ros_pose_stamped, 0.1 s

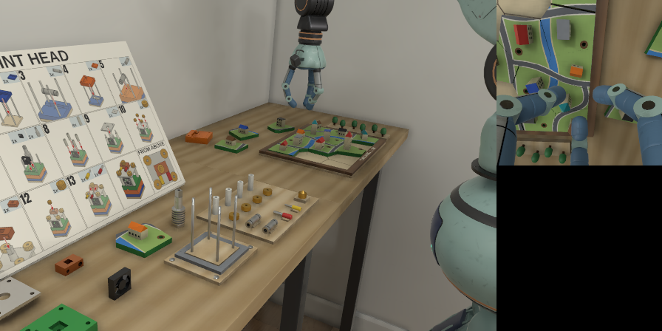R 461 -257 107, -2 3 -100, 89 -46 -3, 33, tips 0 -24 147, 21 12 147, -21 12 147. Base. Camera 10 850 380, 45 -82 -36, -86 -50 7
pose: {position: {x: 0.4615, y: -0.2572, z: 0.1069}, orientation: {x: -0.854, y: -0.521, z: 0.001, w: 0.016}}
gripper: {position: 0.0325}
thumb: {thumb_x: 0.0000, thumb_y: -0.0242, thumb_z: 0.1468}
index: {index_x: 0.0211, index_y: 0.0123, index_z: 0.1470}
middle: {middle_x: -0.0207, middle_y: 0.0124, middle_z: 0.1468}
base: {forward: 0.0000, left: 0.0000, turn_left: 0.000}

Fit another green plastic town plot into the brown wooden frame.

pose: {position: {x: 0.5132, y: -0.2944, z: 0.1089}, orientation: {x: -0.847, y: -0.532, z: 0.000, w: 0.004}}
gripper: {position: 0.0320}
thumb: {thumb_x: 0.0000, thumb_y: -0.0242, thumb_z: 0.1469}
index: {index_x: 0.0211, index_y: 0.0123, index_z: 0.1471}
middle: {middle_x: -0.0203, middle_y: 0.0123, middle_z: 0.1467}
